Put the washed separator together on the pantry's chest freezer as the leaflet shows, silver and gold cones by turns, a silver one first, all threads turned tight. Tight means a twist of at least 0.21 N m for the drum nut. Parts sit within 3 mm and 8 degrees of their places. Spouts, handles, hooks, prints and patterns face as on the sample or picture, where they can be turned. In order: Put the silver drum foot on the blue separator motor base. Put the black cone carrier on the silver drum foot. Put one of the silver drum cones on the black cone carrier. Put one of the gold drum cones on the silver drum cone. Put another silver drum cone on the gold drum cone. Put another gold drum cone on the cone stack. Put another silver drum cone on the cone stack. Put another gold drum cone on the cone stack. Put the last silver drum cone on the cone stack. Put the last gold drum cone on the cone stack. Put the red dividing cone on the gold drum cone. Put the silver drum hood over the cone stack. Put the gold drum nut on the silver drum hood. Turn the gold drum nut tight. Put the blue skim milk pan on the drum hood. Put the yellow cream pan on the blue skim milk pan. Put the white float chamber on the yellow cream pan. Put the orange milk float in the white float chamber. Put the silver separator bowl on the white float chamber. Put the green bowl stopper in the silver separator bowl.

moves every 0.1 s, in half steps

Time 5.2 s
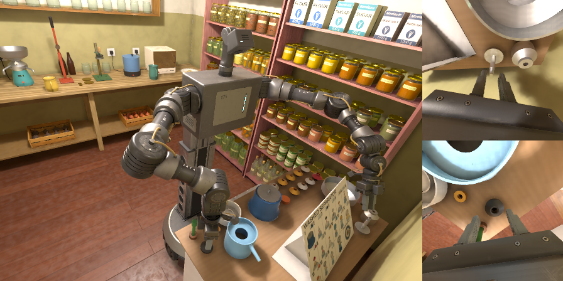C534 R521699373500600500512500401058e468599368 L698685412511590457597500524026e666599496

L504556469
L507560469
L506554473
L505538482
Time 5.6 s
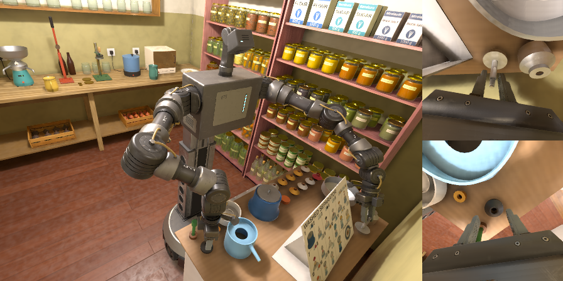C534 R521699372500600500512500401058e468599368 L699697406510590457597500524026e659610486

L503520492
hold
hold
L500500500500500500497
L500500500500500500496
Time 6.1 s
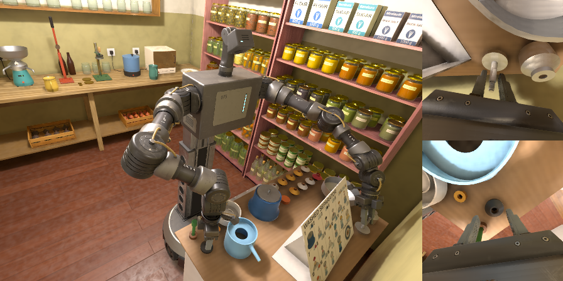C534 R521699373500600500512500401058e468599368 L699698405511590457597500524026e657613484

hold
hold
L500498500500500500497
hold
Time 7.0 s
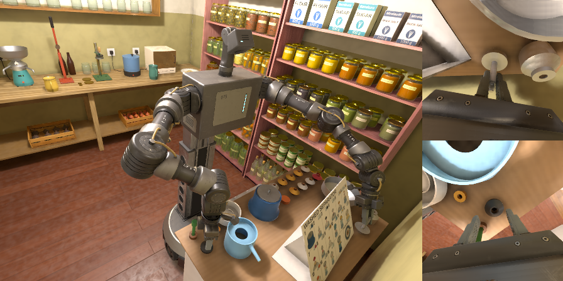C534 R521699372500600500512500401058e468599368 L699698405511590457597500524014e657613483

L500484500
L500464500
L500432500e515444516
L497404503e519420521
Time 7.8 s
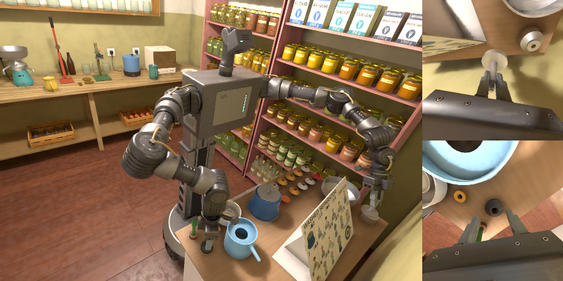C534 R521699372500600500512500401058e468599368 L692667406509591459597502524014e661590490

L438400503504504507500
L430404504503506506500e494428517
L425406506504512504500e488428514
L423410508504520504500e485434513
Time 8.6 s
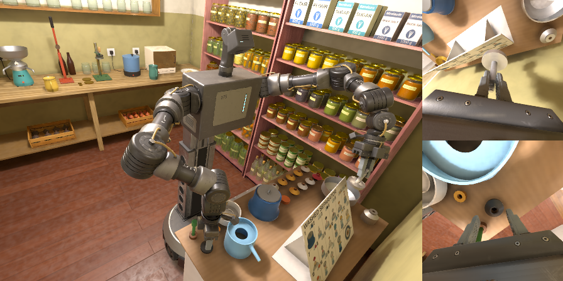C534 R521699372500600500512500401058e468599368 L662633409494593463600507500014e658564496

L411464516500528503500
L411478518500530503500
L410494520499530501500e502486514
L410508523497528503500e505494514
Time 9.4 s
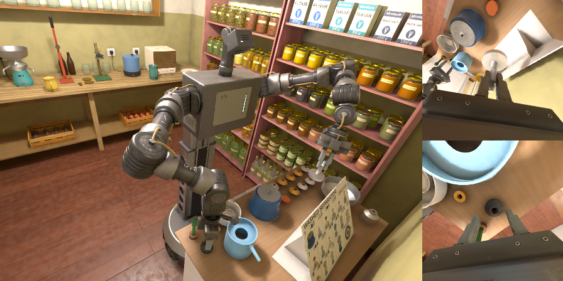C534 R521699372500600500512500401058e468599368 L624636418478591466591507460014e659562501

L401548525493526498500e501520483
L398552522493526498500e496520474
L400554521493522498500e490524463
L403558518496514498500e484528452
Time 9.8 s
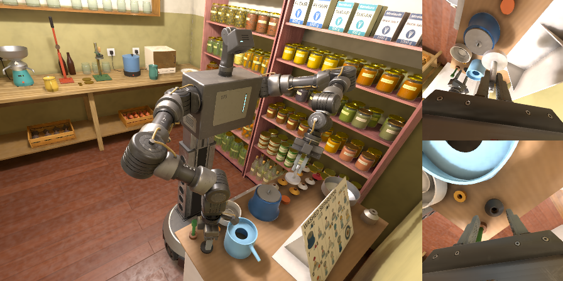C534 R521699372500600500512500401058e468599368 L603647422474590465583503445014e658567495

L411562516497508497500e477528445
L420564513497502497500e472530442
L440552508497500497500
L460536507
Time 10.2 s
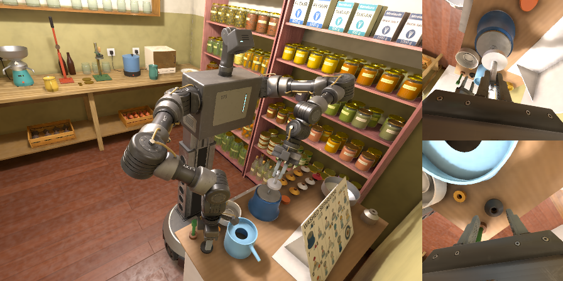C534 R520699372500600500512500401058e468599368 L589659424475590464582500443014e653573484

L481518503499500499500
hold
hold
hold
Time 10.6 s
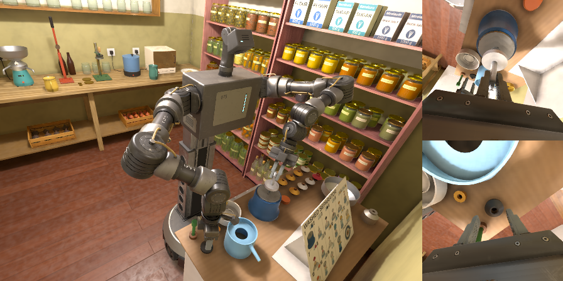C534 R521699372500600500512500401058e468599368 L587661424475590464582500443014e651574481

hold
L500508500
L500518500
L500524500
L501526499
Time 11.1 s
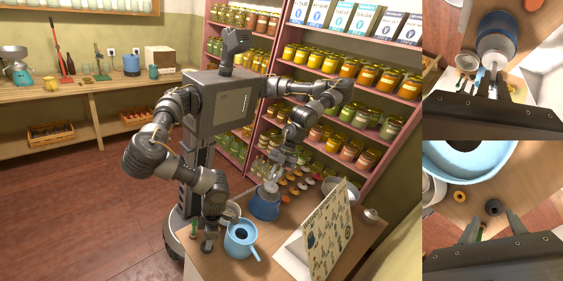C534 R521699372500600500512500401058e468599368 L587664424475590464582500443014e652577481

L500526500
L500522500500504500500
L499512501500530500500
L497506503500556500500e512510511
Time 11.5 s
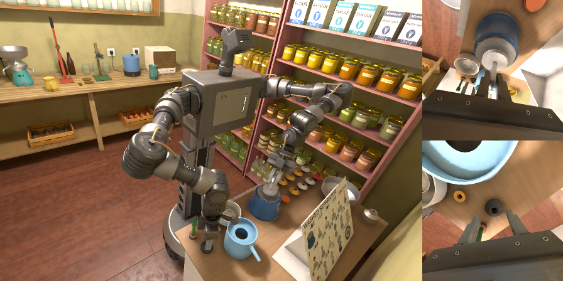C534 R520699372500600500512500401058e468599368 L587669424473590466577500437014e653581480

L500500503500572500500
L498498504500576500500
L497498503500572500500e484488485
L497500503500560500500
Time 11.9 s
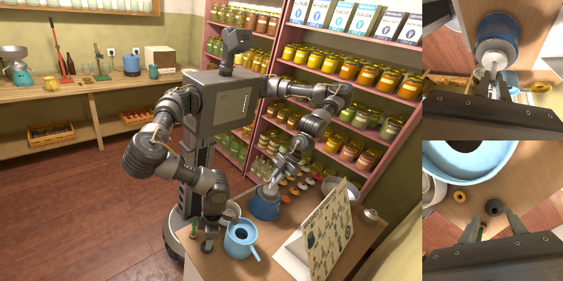C534 R521699372500600500512500401058e468599368 L587669425459590485536500407015e652581480

L499508501500522500500
L500514500499486499500
L501516501499480499500
L501504501499490501500
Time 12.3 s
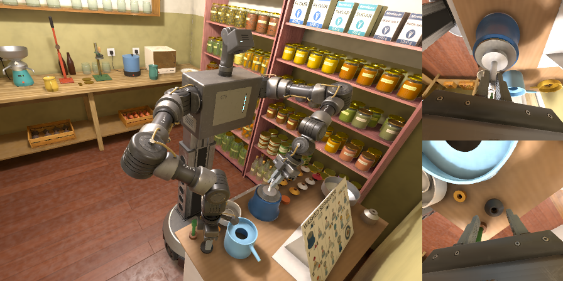C534 R521699372500600500512500401058e468599368 L587671425459590486532500405015e652582479

hold
hold
L500504500501500499511
hold
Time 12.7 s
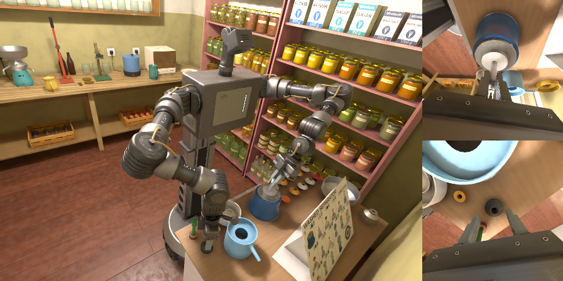C534 R520699372500600500512500401058e468599368 L587671425459590485533500406014e652582479

hold
hold
R500504500 L500496500
R503522497 L499482501
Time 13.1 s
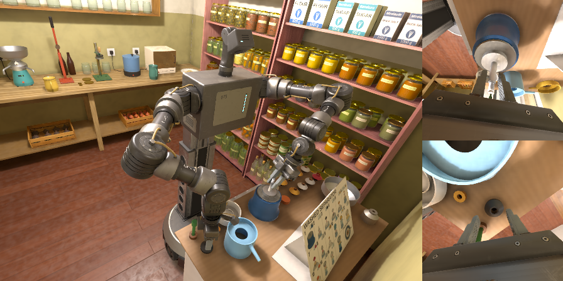C534 R521700372500600500512500401058e468599368 L587671425459590485533500406025e652583479

R503542494 L499466501
R502548496 L500446500
R501540499500500500497 L504432502500500500534
R500524500 L522442521502500496500e507448531
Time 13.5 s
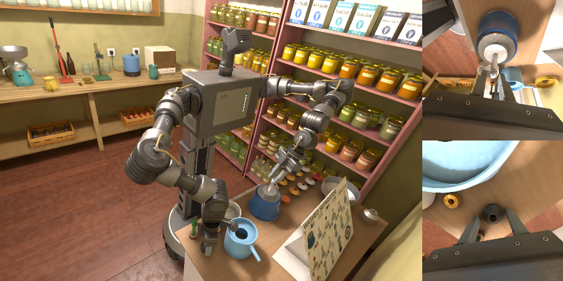C534 R521708372500600500512500401058e470605368 L587661425459590485534500406025e652576482

L544466546503500492500e514454542
R501498501500500500497 L563496567505500487500
L574522576506500483500
R503498500500500500497 L580538579508500479500
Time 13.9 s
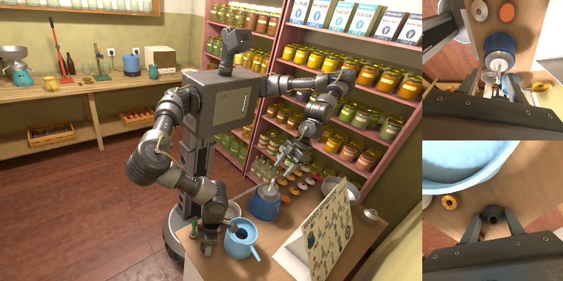C534 R521709372500600500512500401052e471606368 L599659437467594488534500406059e657570491

L580544579508500476500
R499500499500500500497 L577546576510500475500e518496532
L577548576510500475500e514500528
L577550576508500476500e516508526
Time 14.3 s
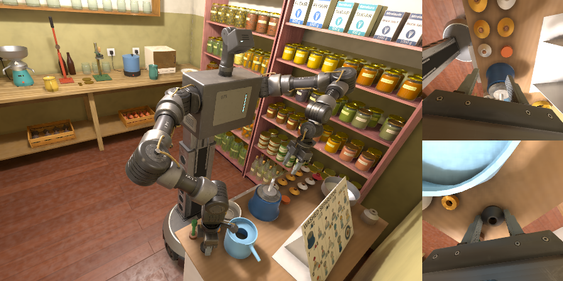C534 R521709371500600500512500401048e471606368 L615668453483598494534500406059e661570499

L576552577508500476500e520516528
L570550571507500480500e525534531
L565548565506500483500e531546537
L550536549506500489500e525538534
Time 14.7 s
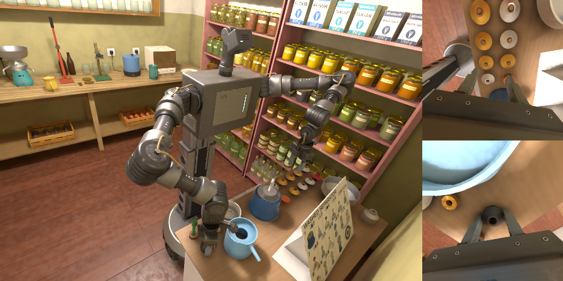C534 R521709372500600500512500401048e471605368 L630679467497600498534499406059e667576506

R500498500 L534526534505500493500e519532526
R500484500 L516512518
R500466500 L504504504
R505436506
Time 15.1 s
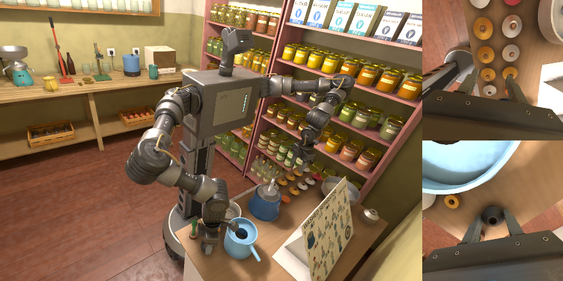C534 R521706372500600500512500401048e470604368 L634682472500600500534500406059e669581510

R512412513
R526400522
R540404532
R552412542
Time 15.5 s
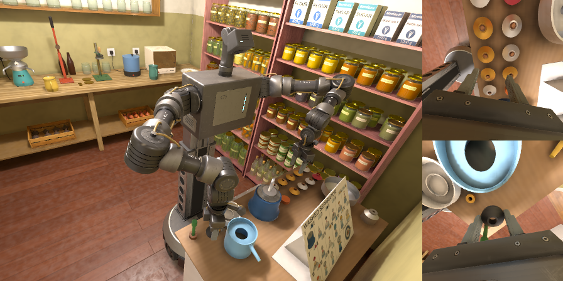C534 R526687376500600500511500401048e471593368 L634682472500600500534500406059e669581510

R561420550e563432507
R570428556e581420515
R572436559
R576444563500500500500
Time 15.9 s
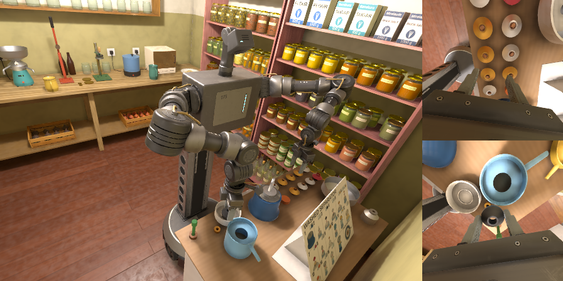C534 R540672387500600500512500401048e486579371 L634682472500600500534500406059e669581510

R579452566
R580458565e593454534
R583462565e594446544
R583468568e594458547
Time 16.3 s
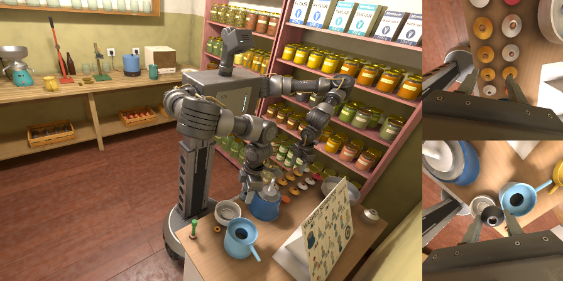C534 R556662400500600500512500401048e505569378 L634682472500600500534500406059e669581510

R584474569e590476545
R586478568
R584484569
R582490566
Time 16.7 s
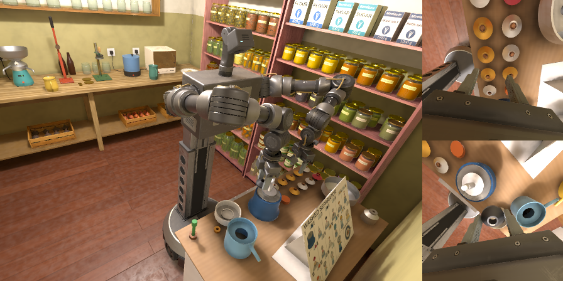C534 R574658414500600500512500401048e524566388 L634682472500600500534500406059e669580510

R576496563
R560500548
R541502533
R519502515
